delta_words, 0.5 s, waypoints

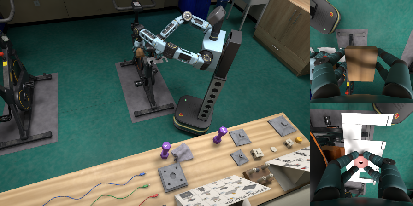R 74 1126 1466, -4 99 10, 36 10 -93, 8, tips 19 -13 130, 19 11 130, -19 12 130, -19 -14 130. L -88 975 1320, 0 100 0, -95 0 -31, 64, tips 19 40 131, 19 -40 131, -19 -40 131, -19 40 131. Base. Camera 1206, 3 78 62, 100 -4 0

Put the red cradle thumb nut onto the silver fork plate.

R left 1 down 1 away 1 tipnear 1 cw 48 tipleft 4 close 8t500506498i501492497m501489495r501511495 L left 1 down 1 close 15t500483498i498527495m498528495r498474495 B500500500
